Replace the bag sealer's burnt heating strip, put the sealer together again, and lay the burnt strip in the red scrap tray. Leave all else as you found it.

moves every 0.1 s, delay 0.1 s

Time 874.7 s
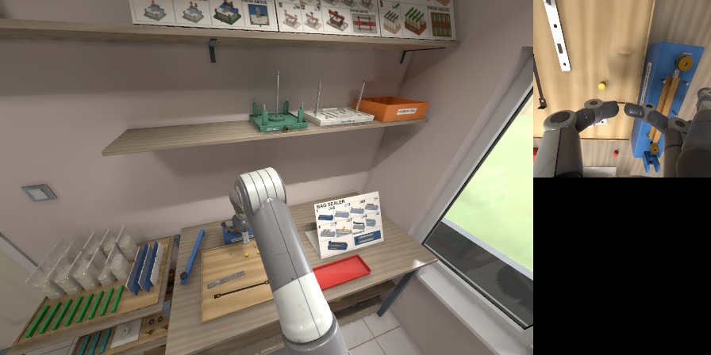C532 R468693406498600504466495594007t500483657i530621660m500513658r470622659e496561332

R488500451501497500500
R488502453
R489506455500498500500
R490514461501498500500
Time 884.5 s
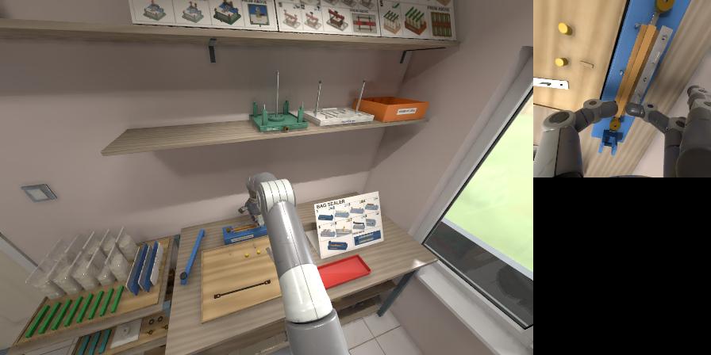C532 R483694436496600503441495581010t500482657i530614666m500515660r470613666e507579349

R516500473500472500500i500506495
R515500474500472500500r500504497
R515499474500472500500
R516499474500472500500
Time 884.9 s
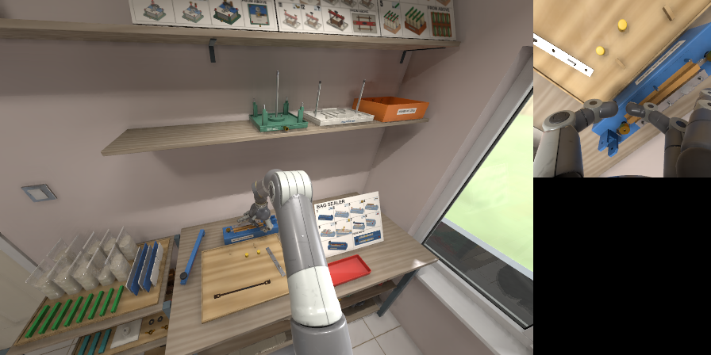C532 R490694424494600502412494547011t500482657i530623658m500516660r470624658e516569345

R516500474500473500500i500501499
R516501474500472501500
R516501474500472501500
R516503475499472500500i500502498e515491492
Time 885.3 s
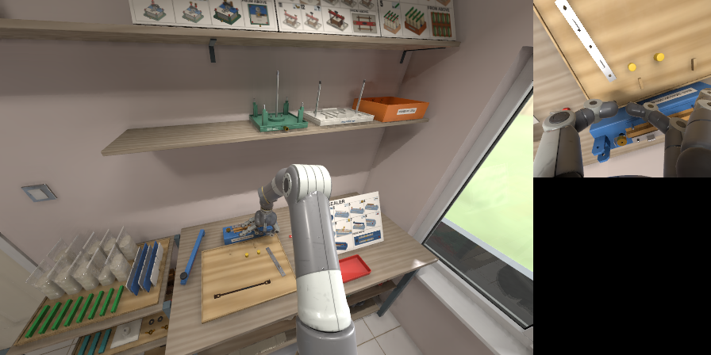C532 R497694412493600501400493504011t500482657i530623658m500516660r470625657e525562340

R515507475499473500500
R513517478500476501500
R512525482500481501500
R507527489499489500500
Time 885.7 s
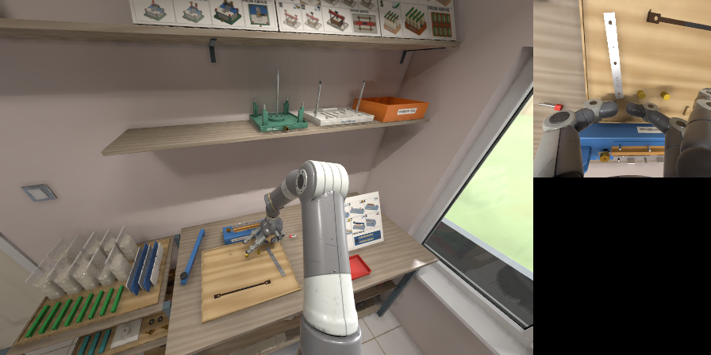C532 R504698402493600498407492463011t500482657i530623659m500516660r470625657e533559338

R502524496499495500500
R500514499500499500500
R500504500
hold
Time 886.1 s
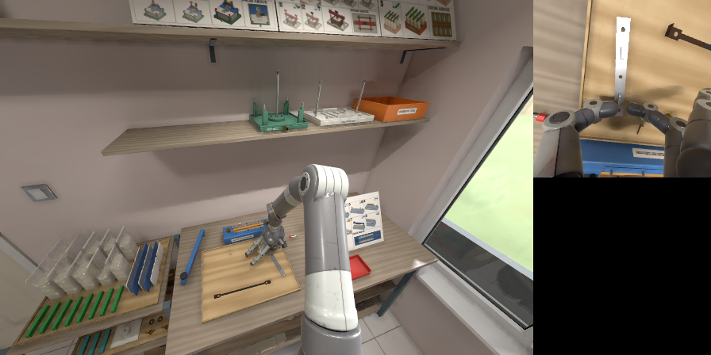C532 R506708398493600496412492453011t500482657i530623659m500516660r470625657e534564341

hold
R500500500
hold
R500501500
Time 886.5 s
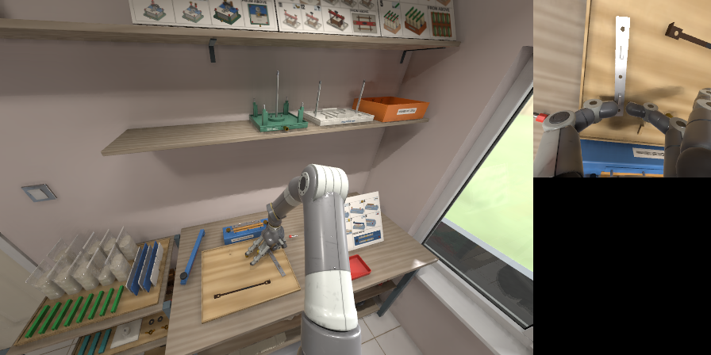C532 R506708398493600497412492453011t500482657i530623659m500516660r470625657e534563342

R500505500
R500510501
R500512501
R500511500
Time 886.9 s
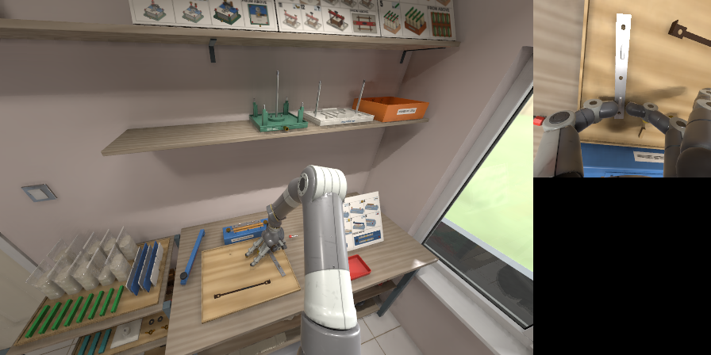C532 R506711399493600496412492454011t500482657i530623659m500516660r470625657e534565343

R500510500
R500509500
R500506500
hold
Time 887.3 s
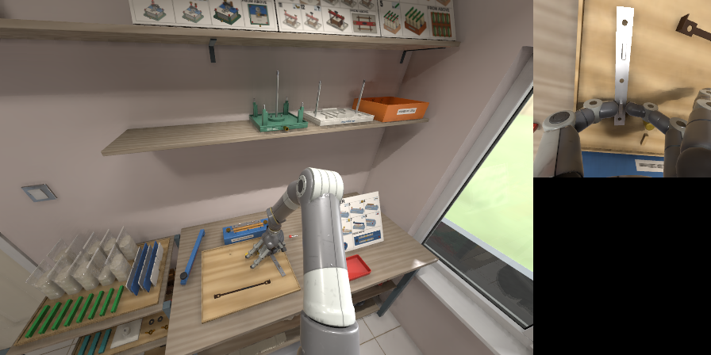C532 R506715399493600496412492454011t500482657i530623659m500516660r470625657e534568345

hold
Rt500504500i500502498m500496500
Rm500495500
Rt500504500
Rt500504500m500495500
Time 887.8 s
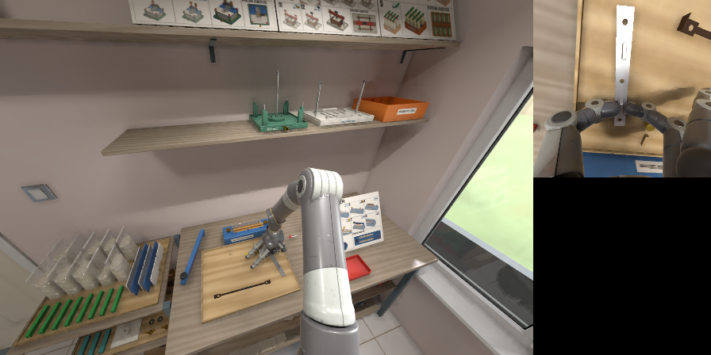C532 R506715399493600497412492454004t500485657i530622659m500512660r470625657e534568345

Rt500499500m500495500
Rt500504497i500501499m500491494r500498502
Rt500510493i500498502m500482487r500494505
Rt500517489i500494505m500476481r500493506
Rt500515490i500492506m500477483r500493506
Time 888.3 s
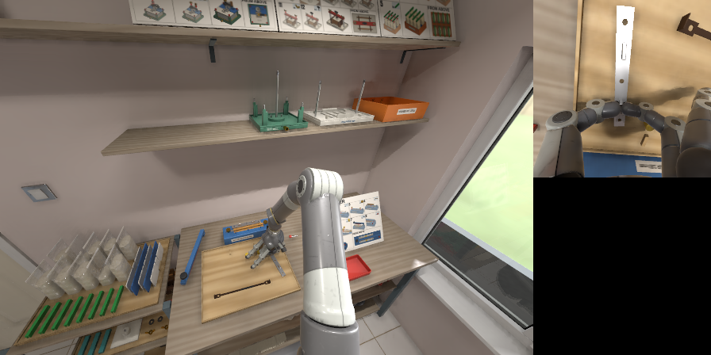C532 R506715399493600497412492454000t500486657i530621661m500509659r470623659e534568345

Rt500516491i500492506m500476484r500492506
Ri500494504r500492506
Ri500498501r500492506
R500499500m500475482r500492505
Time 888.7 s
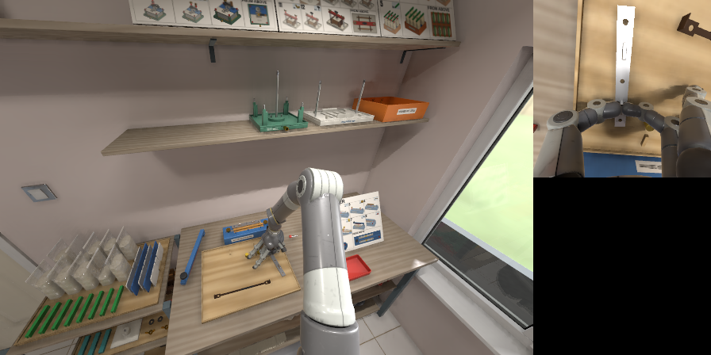C532 R506715399493600497412492453000t500487657i530607671m500509659r470612667e534568345

R500494500
R500487500t500515490i500504498r500498501
R500482499r500496502
R500481500
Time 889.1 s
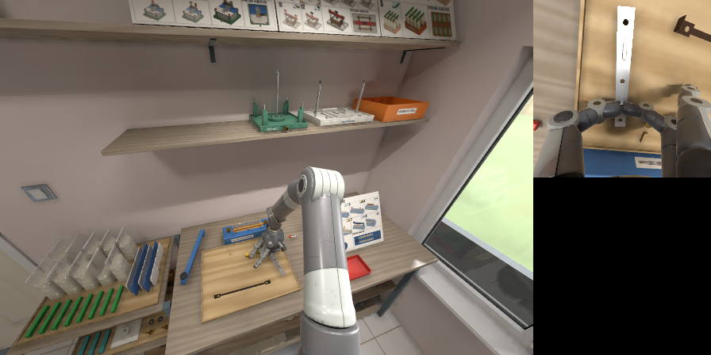C532 R506713399493600497412492453000t500487657i530604673m500509659r470605672e534566344

R500488500499500499500
Ri500499500r500496502
hold
Ri500497502r500496502
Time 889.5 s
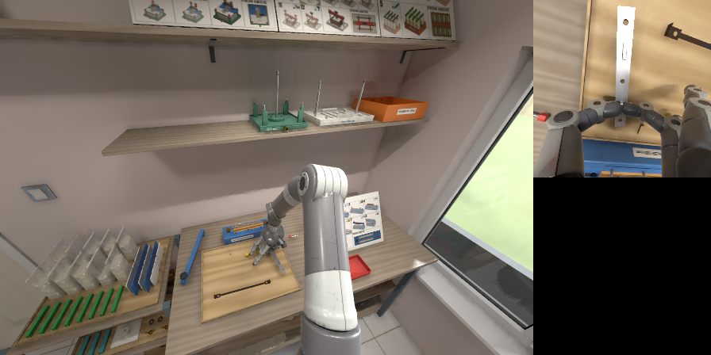C532 R506708399494600496412492454000t500487657i530606671m500509659r470601674e534563341

R500497500i500495503r500497501
R499484502500502500500
R498470504500505500500i500498501r500497501
R494464508500513500500i500499500m500475483r500497501
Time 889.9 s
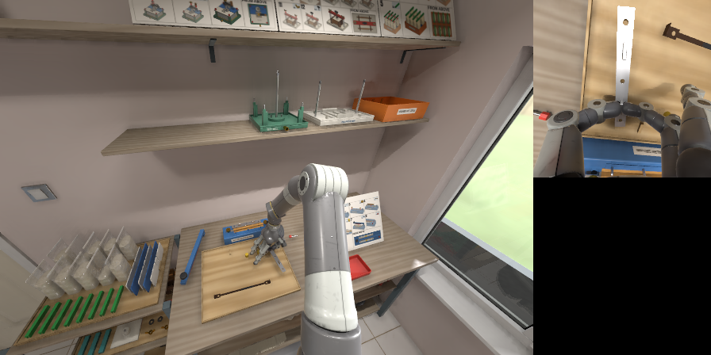C532 R506703399494600496411493456000t500487657i530602674m500509659r470597675e534560338

R490465513500521500500
R487474518499525499500i500498501
R487483520499528499500i500496502
R486491520500529499500
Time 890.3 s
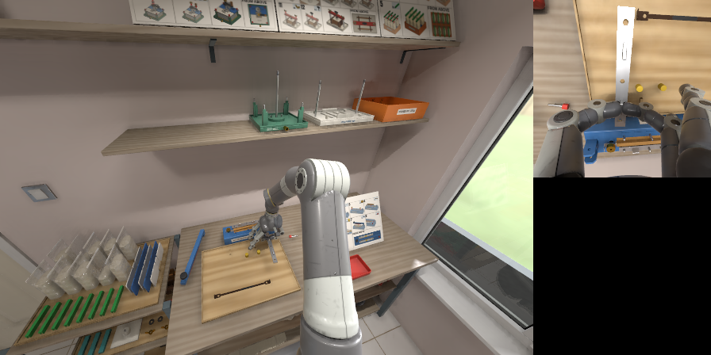C532 R502690405493600498402493482000t500487657i530601674m500509659r470594676e530556335

R486494520500529499500
R486497520500528500500
R486498520500528500500
R486500520500529499500
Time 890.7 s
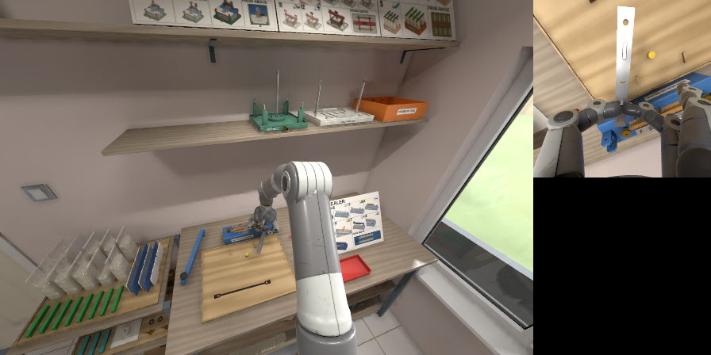C532 R495687414494600501404494527000t500487657i530598675m500509659r470594676e522559337

R486500520500529499500
R486500519500529499500
R486499520500528499500
R486500520500528500500
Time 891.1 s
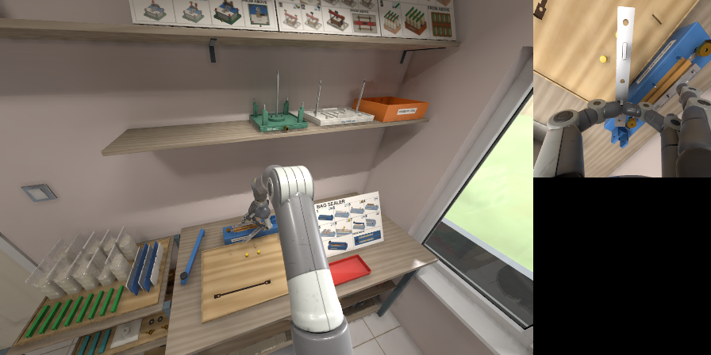C532 R489687423496600502426496567000t500487657i530598675m500509659r470594676e513564341

R486502520500528500500
R488508518500526500500
R490514515500521500500
R494519509500512500500
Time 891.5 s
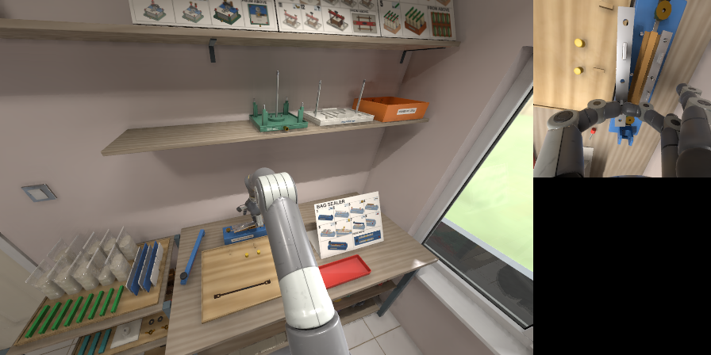C532 R483689432498600503461497592000t500487657i530598675m500509659r470594676e505573345

R498519503501504500500
R500512500501501500500
hold
hold
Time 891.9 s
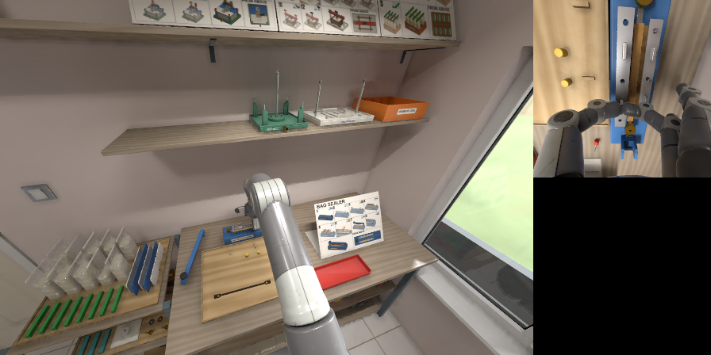C532 R481696434499600503472497596000t500487657i530597676m500509659r470594676e502579348

hold
R501501500
R502502500500499501500
hold
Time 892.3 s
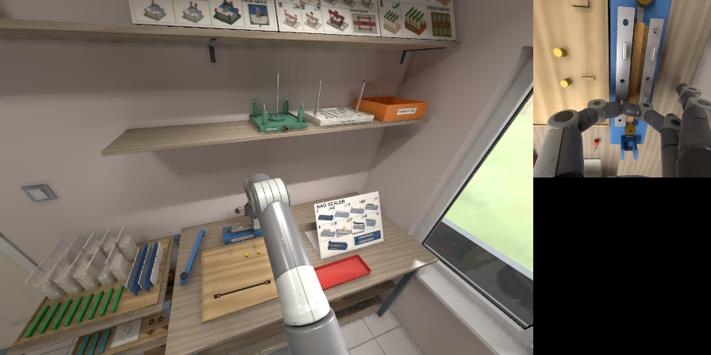C532 R482696434498600503472496596000t500487657i530597676m500509659r470594676e502578348

hold
hold
hold
hold
R500502499500501500500
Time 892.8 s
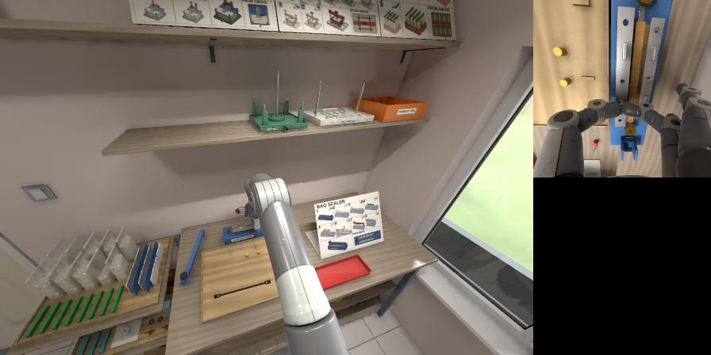C532 R482696434498600503471496596000t500487657i530597676m500509659r470594676e503578348

R500505499
R500507499
R500507500
R500507500
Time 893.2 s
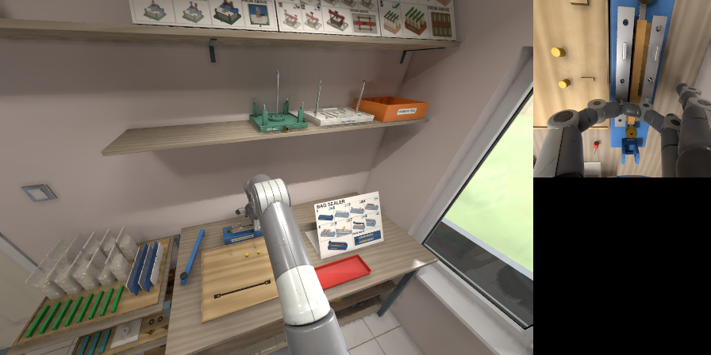C532 R482699434498600503472496596000t500487657i530597676m500509659r470594676e502580349

R500507500
R500506500
R500506500
hold
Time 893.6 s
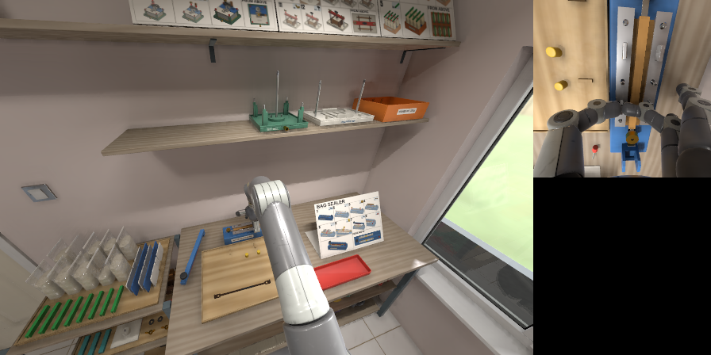C532 R482702434498600503472496596000t500487657i530597676m500509659r470594676e502581349

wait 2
Rt500508495m500486492
Rt500500501m500499500
Rt500498500m500501500
Rt500497500m500502500
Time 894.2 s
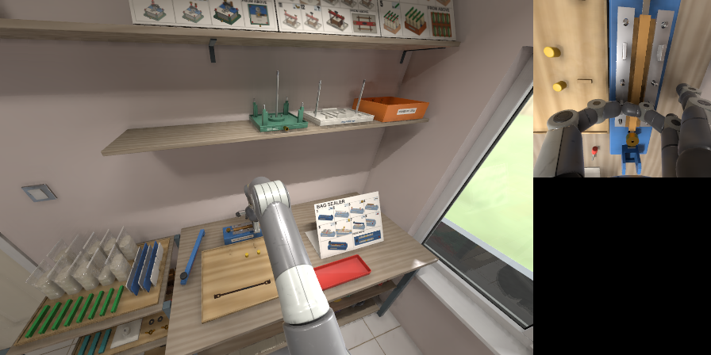C532 R482702434498600503472496596000t500486657i530597676m500510660r470594676e502581350

Rt500496499m500503499
Rm500503500
Rt500497500m500503500
Rt500499500m500503500
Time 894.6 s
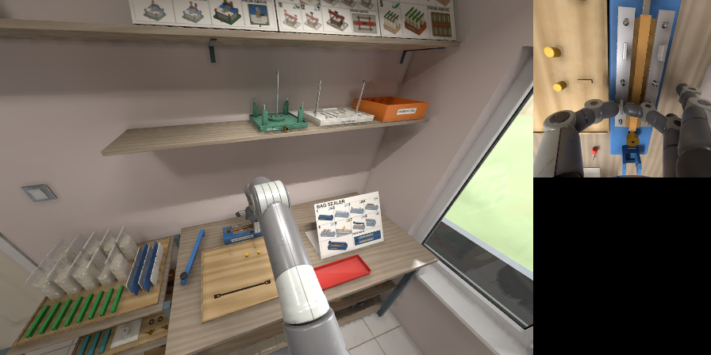C532 R482703434498600503472496596006t500483657i530597676m500512659r470594676e502581350

Rm500503500
Rt500501500m500504501
R500493500
R500481500
R500474500i500509495m500502501r500510495
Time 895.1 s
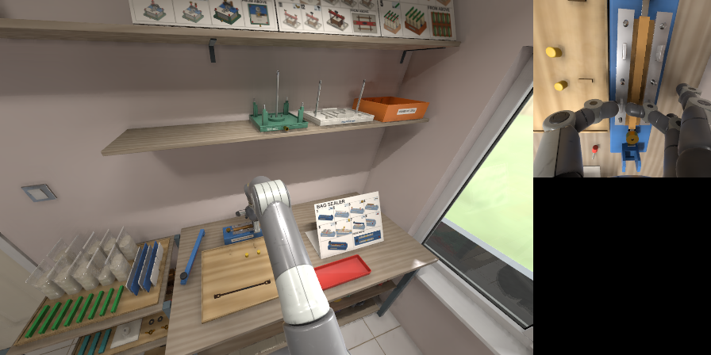C532 R482700434498600503472496596009t500483657i530597676m500515659r470594676e502580349

R500475500t500499501i500516490m500500501r500519489
R500483500i500516490r500520488
Ri500516489r500519488
R500499500i500513490r500513491
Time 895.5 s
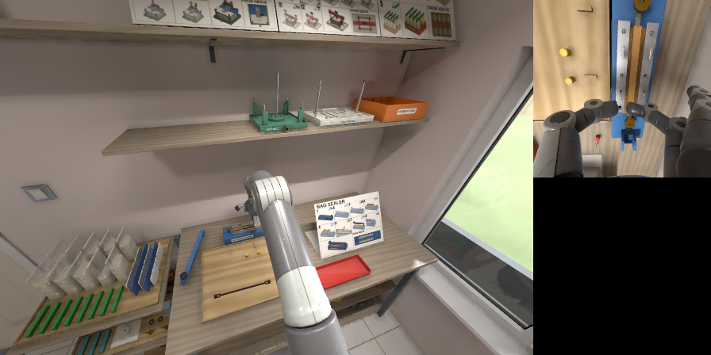C532 R482691434498600504472496596010t500482657i530613666m500516660r470613666e503575346

Rr500508494
Ri500505496r500503497
Rt500497504m500503503
Rt500482515i500501499m500519514r500502498
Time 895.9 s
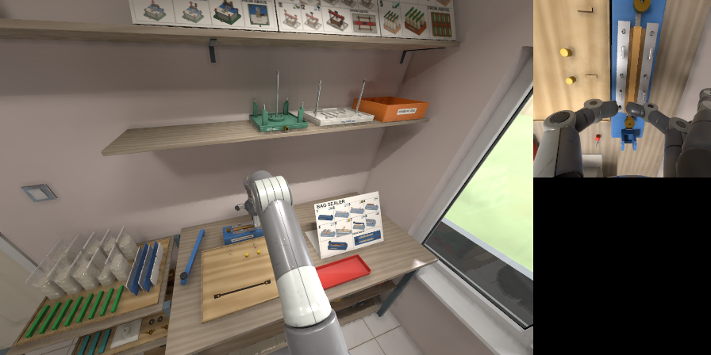C532 R482691434498600503472496596011t500482658i530624657m500516660r470622659e503576346

Rt500457522m500545521r500505496
Rt500439516m500560515
Rt500445505m500553503r500503497
Rt500462496m500533496
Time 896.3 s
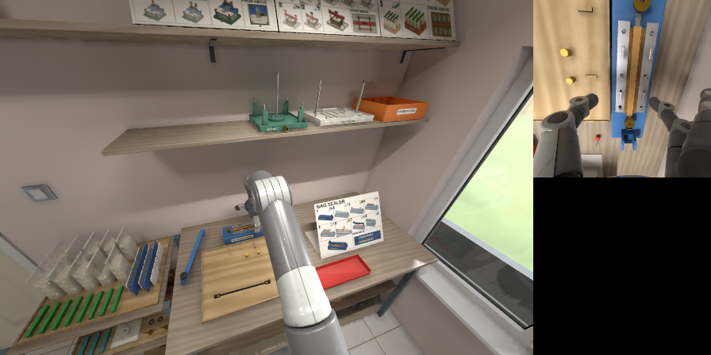C532 R482691434498600503472496596109t500435681i530624657m500568682r470625657e503576346

Rt500481495
hold
Rt500496499
R500494497500504499500t500506500m500491500
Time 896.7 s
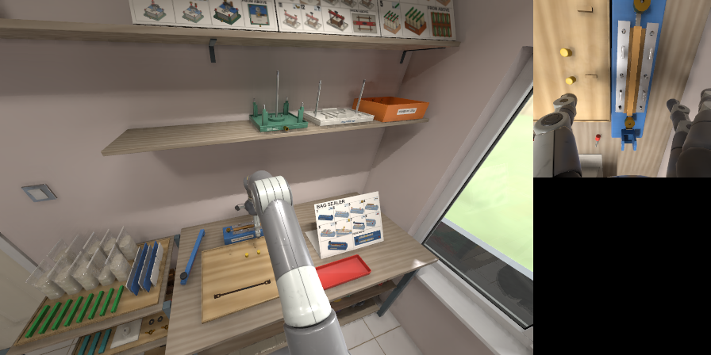C532 R482691434498600503472496596152t500409676i530624657m500590678r470625656e503576346

R499482493500511499500t500511500m500488500
R496479488500519500500t500511500m500488500
R495487483499526500500t500509499m500489499
R495496481499529500500t500507499m500489500
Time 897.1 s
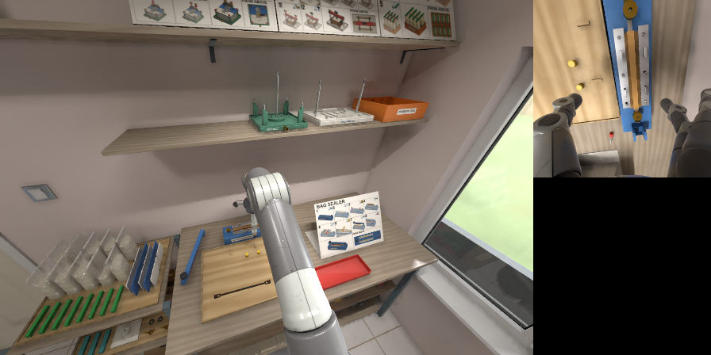C532 R481685430499600504494496600134t500419677i530624657m500577678r470625656e501571343

R495500481499530500500t500507500m500488500
R495500481499531500500t500507500m500488500
R495500481499531500500t500507500m500488500
R495500481499530500500t500508500m500488500
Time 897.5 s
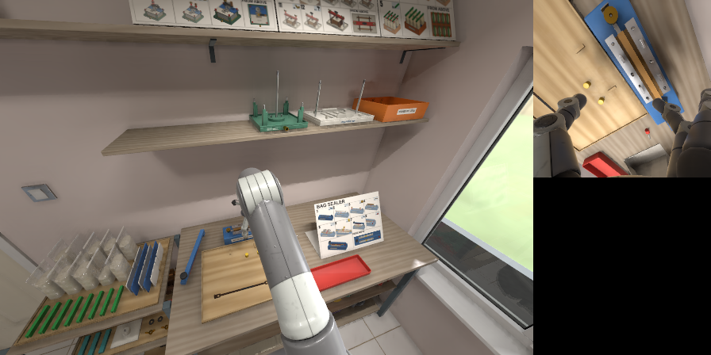C532 R479684421500600503541498591111t500427676i530624657m500562678r470625656e495566336

R495500480499530500500t500508499m500488500e483494485
R495500481499530500500t500509499m500488500
R495501481499530500500t500509500m500488500
R495503480499531500500t500510500m500488500
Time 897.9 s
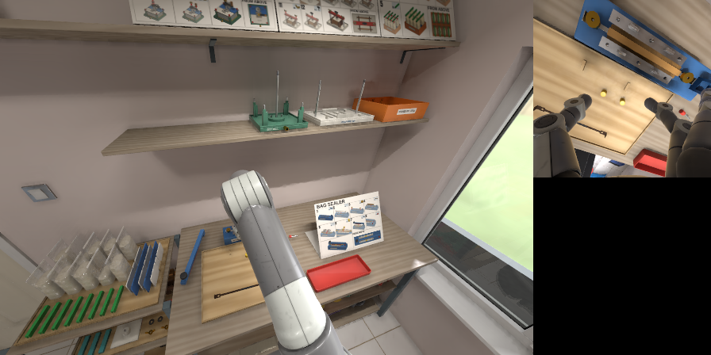C532 R476684412501600501579499562088t500437676i530624657m500548678r470625656e489563330

R495505481499531500500t500510500m500488500
R495509481500530500500t500510500m500488500
R495515481500530500500t500510500m500488500
R496522482500527501500t500512500m500488500
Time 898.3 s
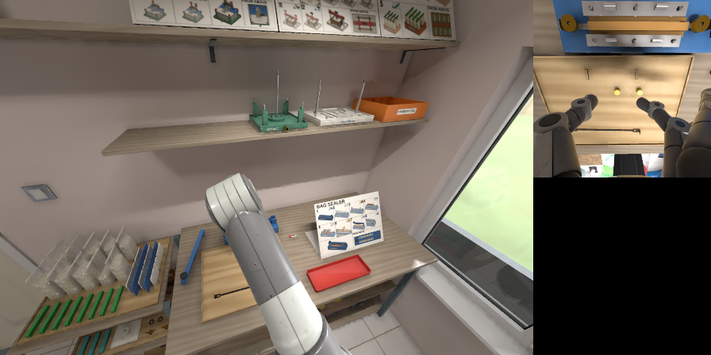C532 R474688404501600501598499518063t500447676i530624657m500533678r470625656e482561324

R496529485499523501500t500512500m500495500
R497532490499516500500t500512500m500495500
R499531495500508500500t500512500m500497500
R500522498t500512500
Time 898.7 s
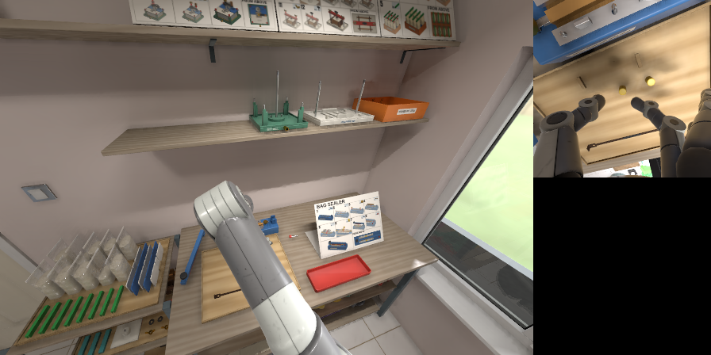C532 R473701398500600500599500487041t500460676i530624657m500525678r470625656e476566323

Rt500512500
R500501500t500503499m500494498r500499501
Rt500509497i500495505m500483494r500494505
Rt500502500i500501500m500498500r500499500
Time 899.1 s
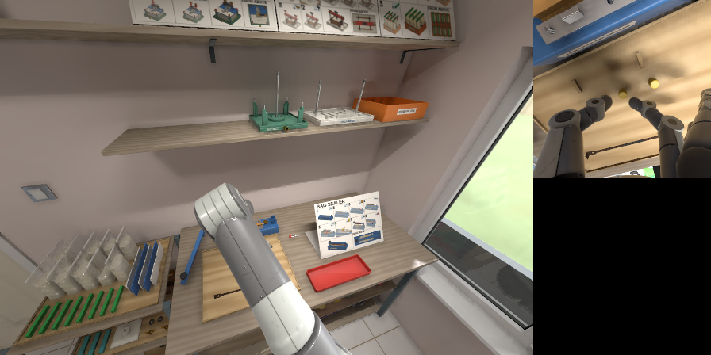C532 R473705398500600500599500486026t500471676i530624657m500520677r470625657e475569325

Rt500509498i500497503m500493498r500497503
Rt500501501i500502498m500510503r500503497
hold
hold
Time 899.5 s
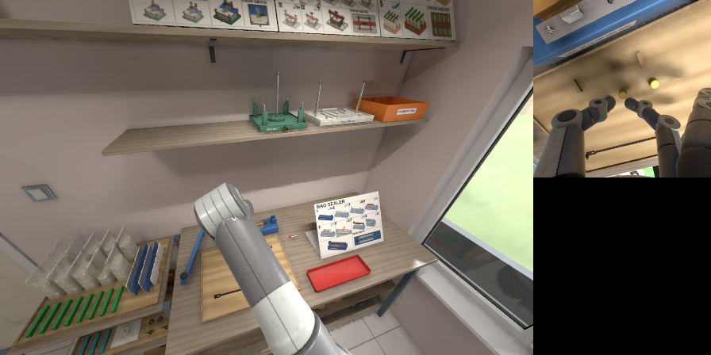C532 R473705398500600500599500486017t500476675i530622659m500517676r470623659e475569325

R500505500i500504497r500505496
R501510500r500505496
R501512500500500499500i500502498
R500511500
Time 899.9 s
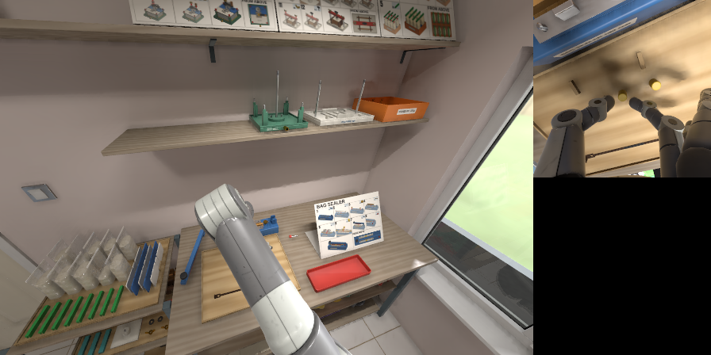C532 R473708398500600500599500486024t500475675i530624657m500522678r470623658e475570326

R499510500
R500509500
R501505500
hold
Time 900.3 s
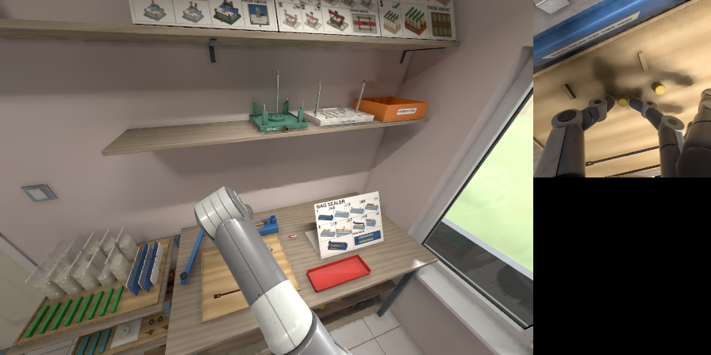C532 R473712398501600500599499486024t500475675i530625657m500522678r470625657e473573327

hold
Rt500503500m500497500
Rt500504500m500496500
Rm500496500
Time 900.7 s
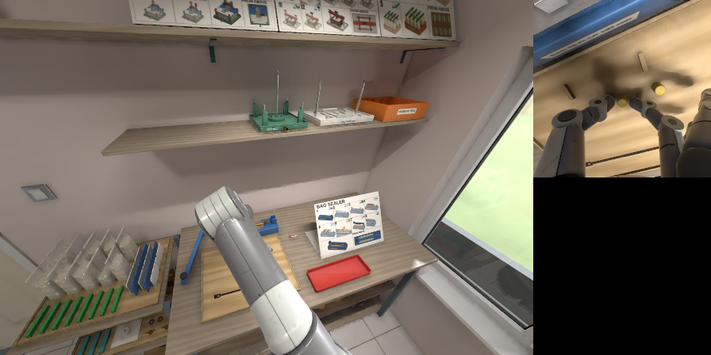C532 R473712398500600500599499486022t500476675i530625657m500521678r470625657e474573328

Rt500504500m500496500
Rt500504500m500496500
Rt500499500m500499500
Rt500504499i500497502m500492497r500499501
Rt500510496i500493506m500483493r500495504
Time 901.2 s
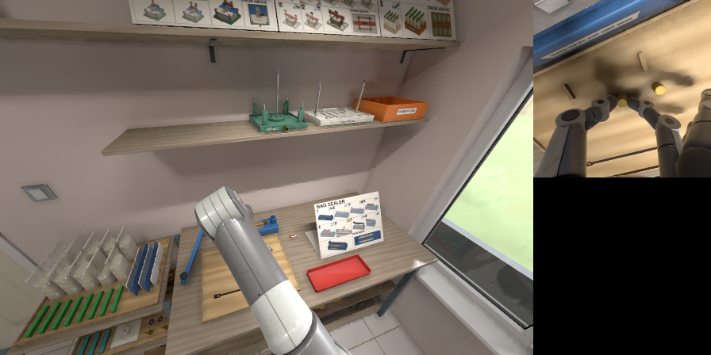C532 R473712398500600500599500486015t500479676i530625657m500518678r470625657e474573328

Rt500515494i500493506m500478490r500492507
Ri500492506r500493506
Rt500515495i500492506m500479491r500492506
Ri500492506r500492506
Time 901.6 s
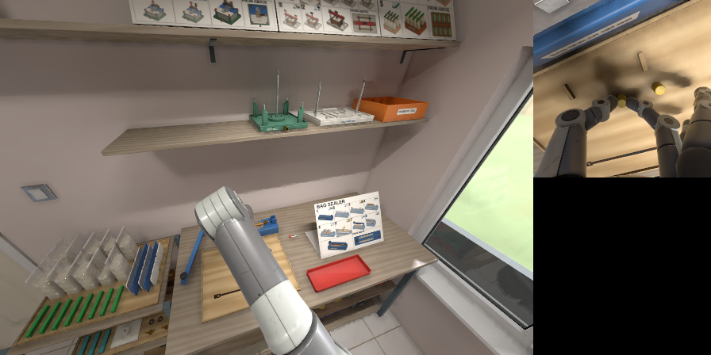C532 R473712398500600500599500486012t500481675i530617663m500516677r470619662e474573328

R500499500i500492505r500492505
R500494500t500514494i500492505r500492505
R500488500i500492505m500478490r500493504
R500484500i500492505r500492504
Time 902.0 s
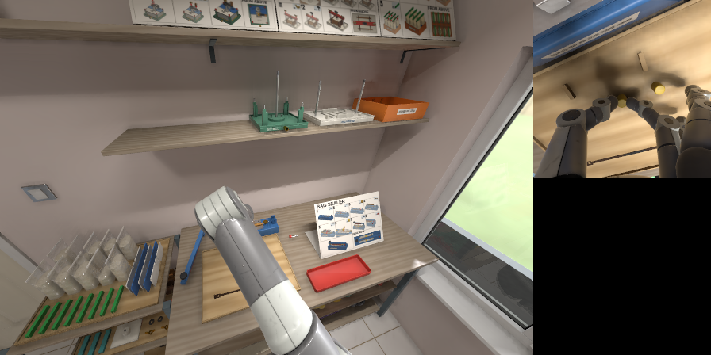C532 R473711398500600500599500486012t500481675i530607670m500516677r470608670e474572327

R500483500i500493504r500493504
R500489500r500493503
Rr500494503
R500500500
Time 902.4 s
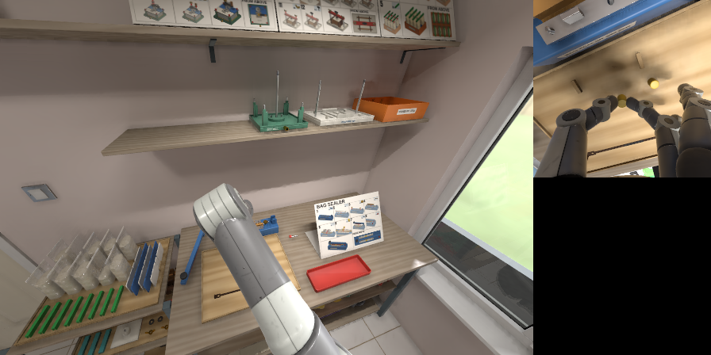C532 R473704398500600500599500486012t500481675i530599675m500516677r470600674e475569325

Ri500498501r500497501
R500497500
R500484500
R500470502
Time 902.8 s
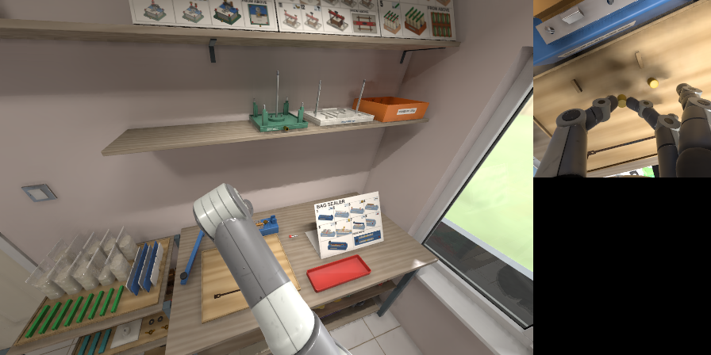C532 R473704398500600500599500486012t500481675i530597676m500516677r470595676e475569324

R500463508
R501463517500499500500
R500471530500497499500
R500480541500496498500
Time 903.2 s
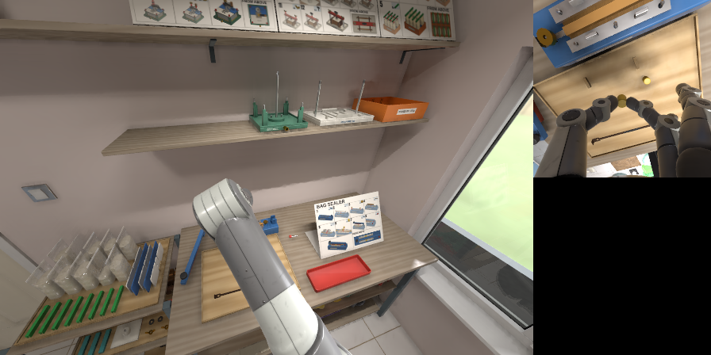C532 R473689402500600501599500487012t500481675i530597676m500516677r470594676e477563321

R500491548500495498500
R500499550500495499500
R500508543500496499500
R501515533501497499500
